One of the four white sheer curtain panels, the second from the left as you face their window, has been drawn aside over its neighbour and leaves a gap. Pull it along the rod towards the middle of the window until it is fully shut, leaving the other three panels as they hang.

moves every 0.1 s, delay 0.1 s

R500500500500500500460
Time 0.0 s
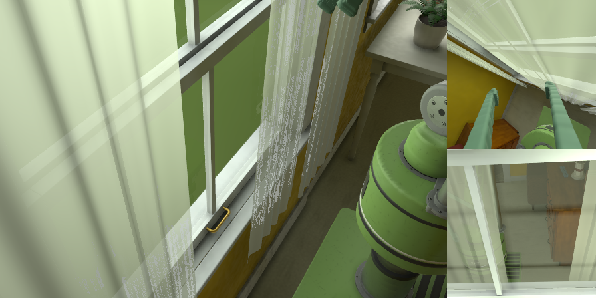C545 R560610465443574463496543590140e656558413

R497501494501499500460
R493502484501498500460
R488504473502497501500
R483505465503495503500
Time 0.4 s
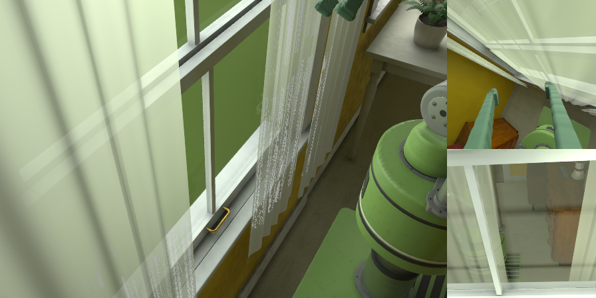C545 R558611460445574462494542591138e659558413

R479505460503494504460
R476506458503493505460
R473506457503493506460
R472506457503493507460
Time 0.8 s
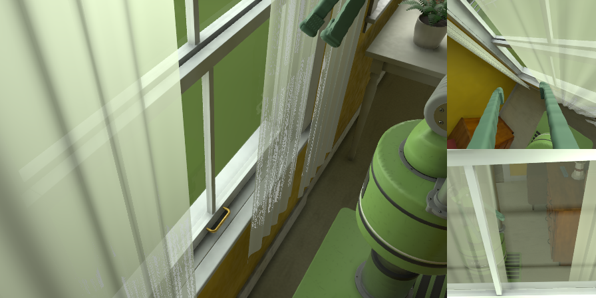C545 R548613442445574461483535592104e673560419

R472506457502492508460
R471506457502492508464
R471507457502493508500
R471507457502494508500
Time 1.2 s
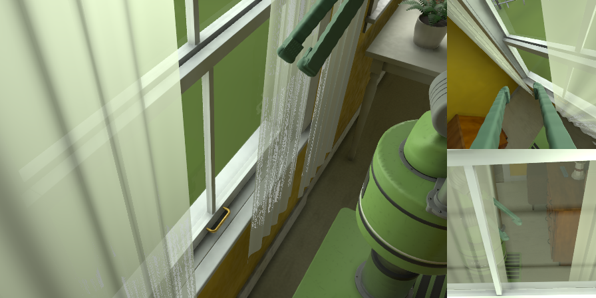C545 R535616423443571459469528591068e677559435

R472507457503494508500
R472508457503493507500
R471508457503494507500
R471508457503494508500
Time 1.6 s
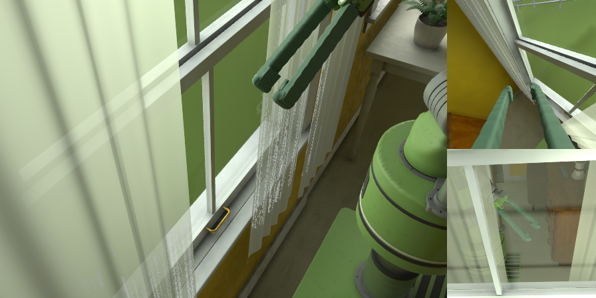C545 R523620404440568458459519589055e670556447

R472508457504494508500
R472508457504495508500
R473507458503495507500
R476506462503495507500
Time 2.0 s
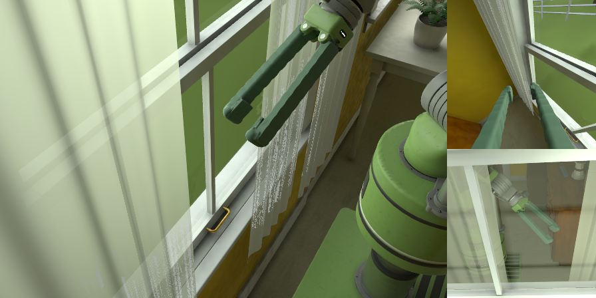C545 R510624385437565458450508586055e655552450

R480505469502496506500
R484504476501497505500
R490503486
R496501494500499502500
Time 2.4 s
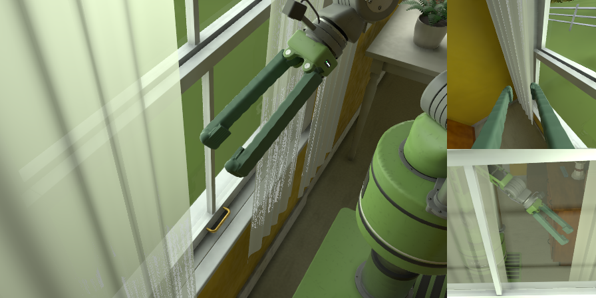C545 R502626372435562457445500584055e642551447

hold
hold
R498500501
R492501505
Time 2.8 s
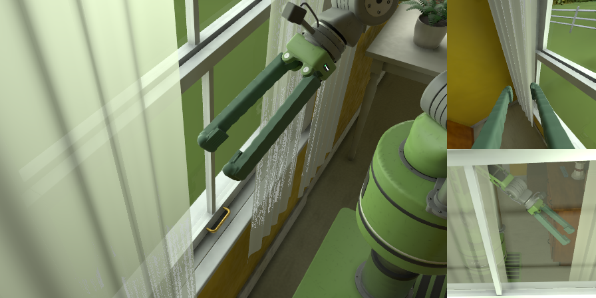C545 R502626371434561457445500583055e641551447

R486502508
R480503508
R476505508
R477505504
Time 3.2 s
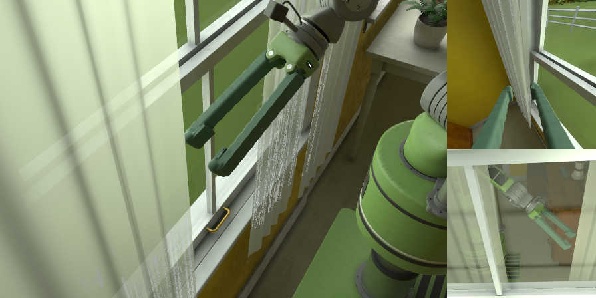C545 R495627375434561456445500583055e637551445

R481504500
R486502497
R491502497
R495501498
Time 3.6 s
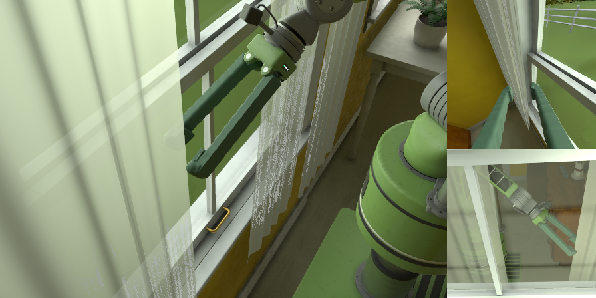C545 R487629374434562456445500583055e629551442

R499500499
hold
R501500500500500500460
R500500500500500500460
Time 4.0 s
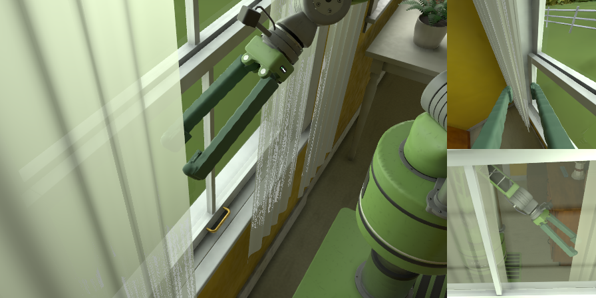C545 R486629374434561457445500583055e628551442

R500500500500500500460
hold
R500500500500500500460
R500500500500500500467
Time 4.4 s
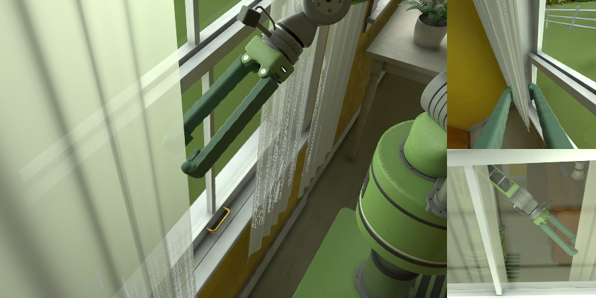C545 R486629374434561457445500583039e628551442

hold
hold
hold
hold
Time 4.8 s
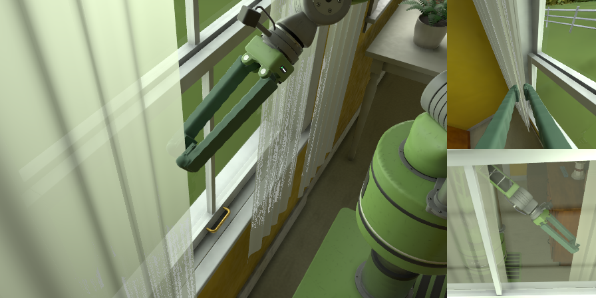C545 R486629374434561457445500583012e628551442

hold
R500500500500500500497
hold
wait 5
R503500507499502499500
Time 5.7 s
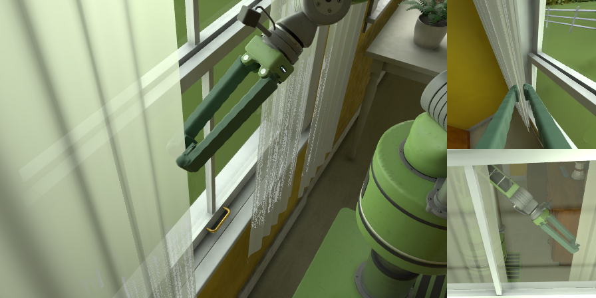C545 R486629374434561457445500583011e628551442

R508500514498504499500
R513500523496507499500
R518501530495509498500
R523501537495511497507
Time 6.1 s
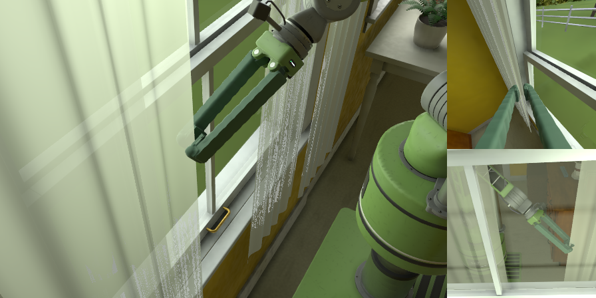C545 R491629381432560459451504587012e633551444

R526501542494513496500
R528501545493513496500
R528501545493513497500
R528501545494514497500
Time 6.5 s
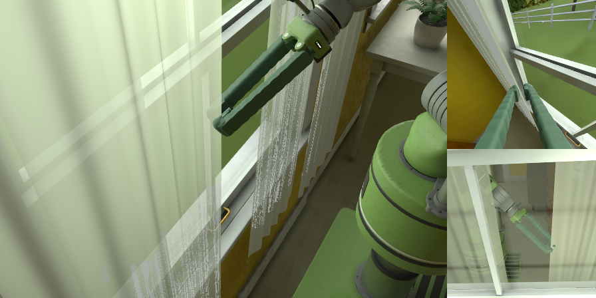C545 R503629399428560465466514593015e650552448

R528501545493514496500
R527501544493514496500
R527501544493514496500
R525501542494513497500
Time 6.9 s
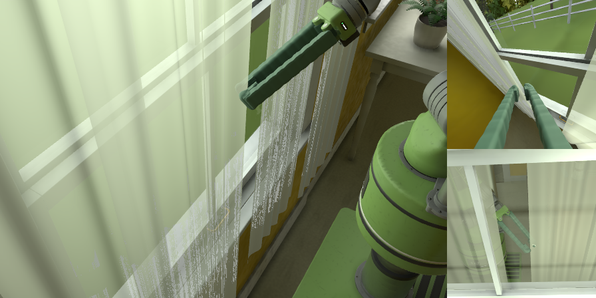C545 R515629419425560474485523596016e669556448

R523501538494512497500
R520501534495512497500
R516501529496510497500
R512501524497508498500
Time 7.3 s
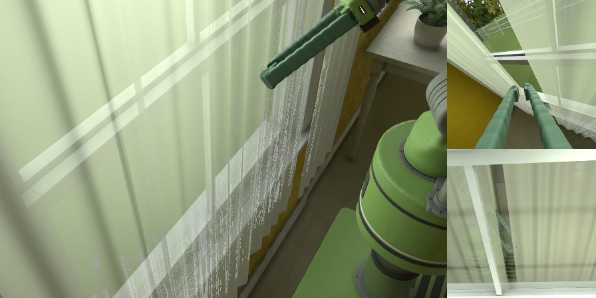C545 R526629434423561480500531595016e683561441

R509501519498505499500
R505501514
R502501509499502499500
R499501505
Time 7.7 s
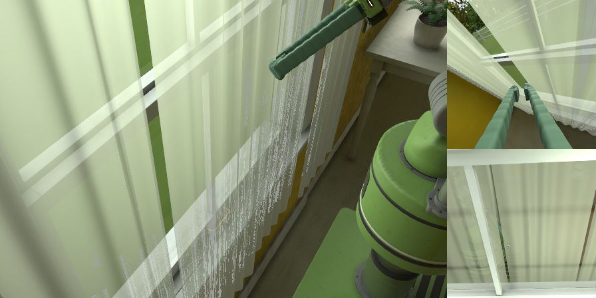C545 R530629440423561482505534594015e687564434

hold
hold
R499501503500501500510
R500501502500501500508
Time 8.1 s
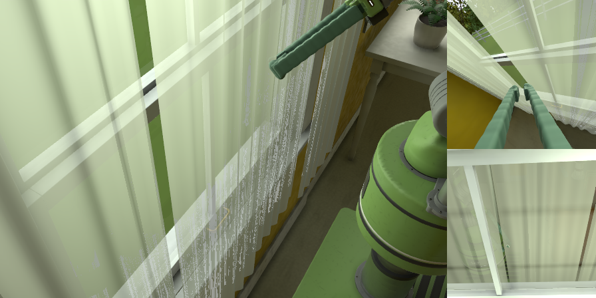C545 R530629440423561482506534594014e687564433

R501501502
R500501501
R502500497
R505499495
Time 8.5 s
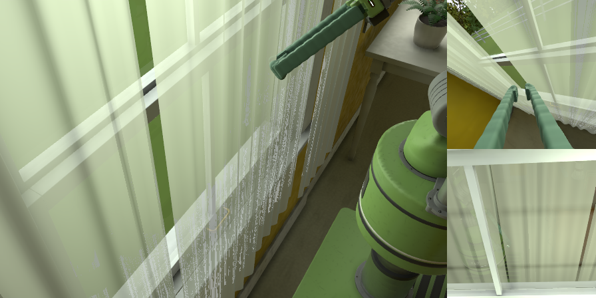C545 R531630441423561483506534594022e688564433

R510499495500499499500
R513498495499498498540
R517497493499498498540
R522496491499498497540
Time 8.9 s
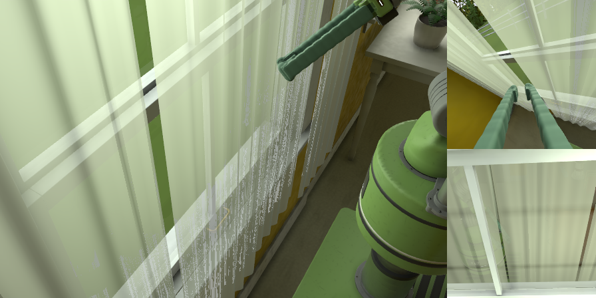C545 R536629439424562481506535594022e692567433

R529497490499497496540
R532497489499496495540
R531498490500497495540
R528500492500497495540
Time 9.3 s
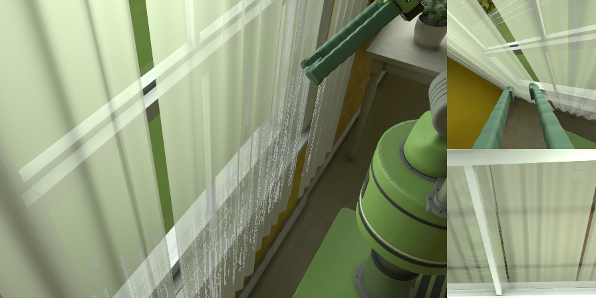C545 R549627434428566478504535593051e701573429

R524501494499498495534
R517500495500499496500
R509500497500499498500
hold
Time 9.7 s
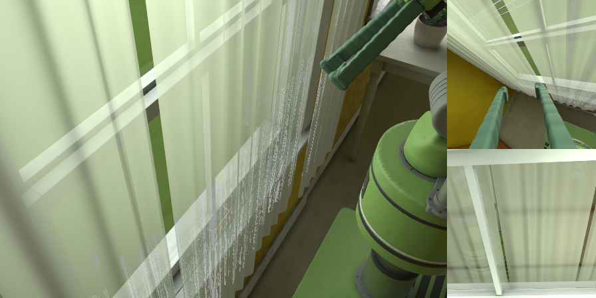C545 R558627432432570477503535594087e707579427

hold
hold
hold
hold
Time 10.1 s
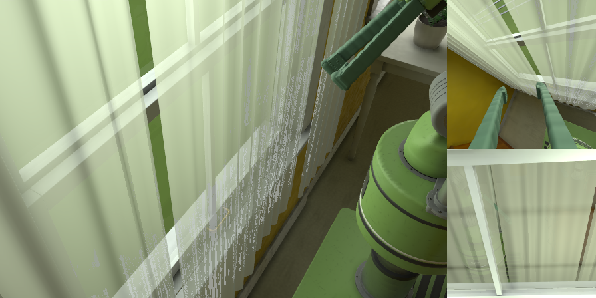C545 R558627432432570476503535593090e707579426

hold
hold
hold
hold
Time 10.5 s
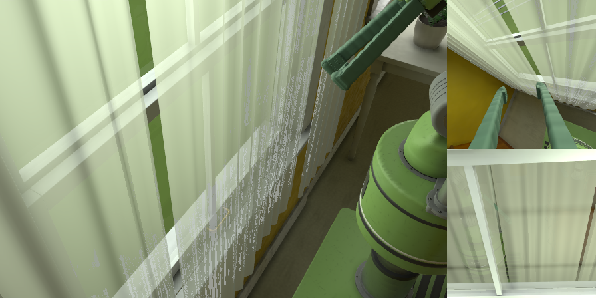C545 R558627432433570476503536593090e707579426

hold
hold
hold
hold
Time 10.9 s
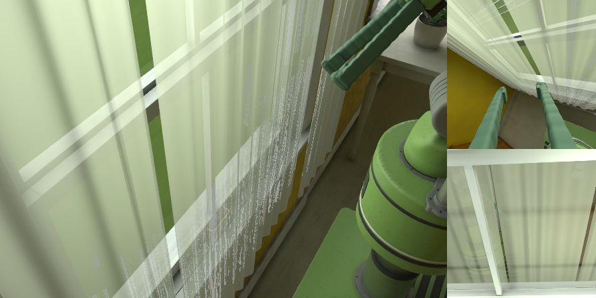C545 R558627432433570476503535593090e707579426

hold
hold
hold
hold
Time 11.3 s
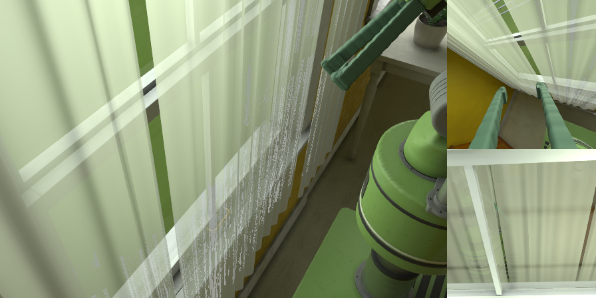C545 R558628432433570476503535593090e707579426

done
